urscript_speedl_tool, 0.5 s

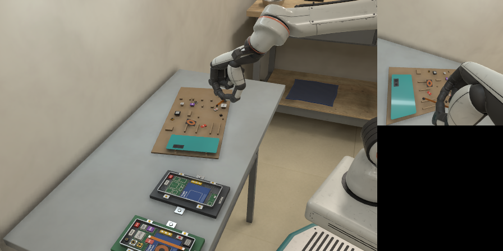R 83 553 925, -6 100 -6, -63 1 78, 0, tips 25 57 154, 27 74 157, 9 62 99, -14 58 88, -31 56 79. Base. Camera 706, -3 57 82, 100 5 0

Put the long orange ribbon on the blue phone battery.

speedl(in_tool([-0.166, 0.091, -0.010, 0.05, 0.00, -0.60]), a=5)
rq_move(255)
set_thumb([0.000, 0.000, 0.000])
set_index([0.000, 0.000, 0.000])
set_middle([0.000, 0.000, 0.000])
set_ring([0.000, 0.000, 0.000])
set_little([0.000, 0.000, 0.000])
set_base([0.000, 0.000, 0.000])
